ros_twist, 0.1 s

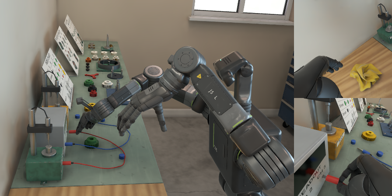R 645 -355 896, 50 1 -87, 0 -100 -1, 0, tips 15 39 123, 16 56 124, 7 43 71, -10 40 63, -21 40 57. L 450 245 1230, 0 0 -100, -100 0 0, 96, tips 15 12 123, 21 -106 124, 4 -106 125, -13 -107 122, -28 -104 102. Base. Camera 596 1061 1663, -17 -91 -38, -99 15 8

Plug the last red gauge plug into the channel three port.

right_twist: {linear: {x: 0.015, y: 0.003, z: 0.003}, angular: {x: 0.00, y: 0.00, z: 0.00}}
right_gripper: {position: 0.000}
right_thumb: {thumb_x: 0.006, thumb_y: 0.039, thumb_z: -0.025}
right_index: {index_x: 0.005, index_y: -0.041, index_z: -0.025}
right_middle: {middle_x: 0.000, middle_y: 0.000, middle_z: -0.009}
right_ring: {ring_x: 0.000, ring_y: -0.001, ring_z: -0.010}
right_little: {little_x: 0.000, little_y: 0.000, little_z: 0.000}
left_twist: {linear: {x: -0.003, y: -0.001, z: 0.001}, angular: {x: 0.00, y: 0.00, z: 0.00}}
left_gripper: {position: 0.096}
left_thumb: {thumb_x: 0.000, thumb_y: 0.000, thumb_z: 0.000}
left_index: {index_x: 0.000, index_y: 0.000, index_z: 0.000}
left_middle: {middle_x: 0.000, middle_y: 0.000, middle_z: 0.000}
left_ring: {ring_x: 0.000, ring_y: 0.000, ring_z: 0.000}
left_little: {little_x: 0.000, little_y: 0.000, little_z: 0.000}
cmd_vel: {linear: {x: 0.000, y: 0.000}, angular: {z: 0.00}}
